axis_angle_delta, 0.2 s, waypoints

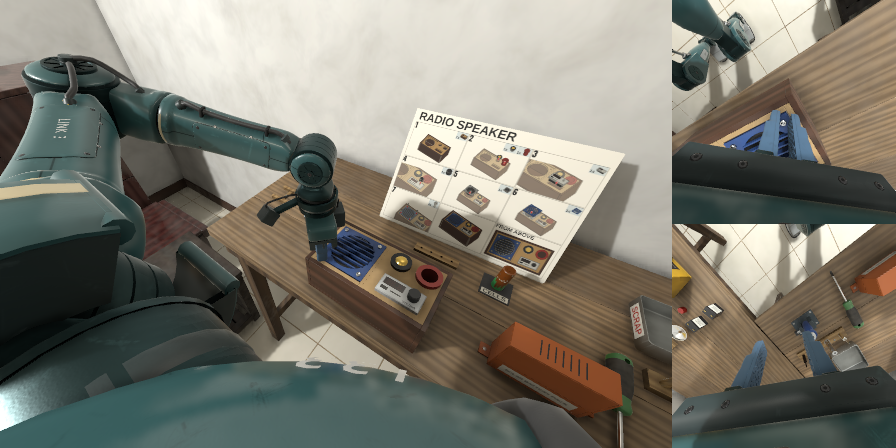R 334 -435 1064, 1 0 -100, 36 93 1, 49. L 338 273 914, 1 0 -100, 67 75 0, 13. Base. Head 37 45. Camera 94 49 1322, 56 43 -71, 61 -80 0

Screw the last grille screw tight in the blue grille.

right position: 0.0 0.0 0.0
left position: -0.1 -0.2 0.0; rotation: 0.00 0.00 1.00 30.0
base: 0.0 0.0 0.0
